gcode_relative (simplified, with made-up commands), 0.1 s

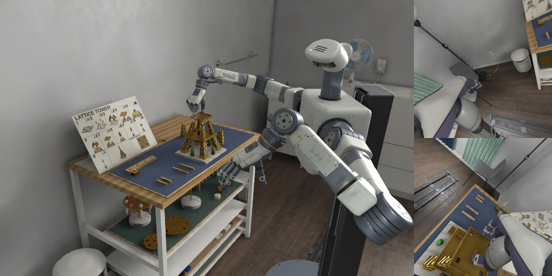R 541 -415 227, -8 -11 -99, 58 81 -13, 26, tips 16 19 124, 15 74 125, 6 45 63, -10 43 56, -22 42 51. L 406 363 299, 0 0 -100, -100 0 0, 96, tips 15 12 123, 21 -106 124, 4 -106 125, -13 -107 122, -28 -104 102. Base. Camera 530 1212 806, -2 -92 -40, -100 2 1

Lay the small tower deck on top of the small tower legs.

T1 G91 G1 X-0.3 Y-0.8 Z-2.6 A0.0 B0.5 C0.5 S10.4
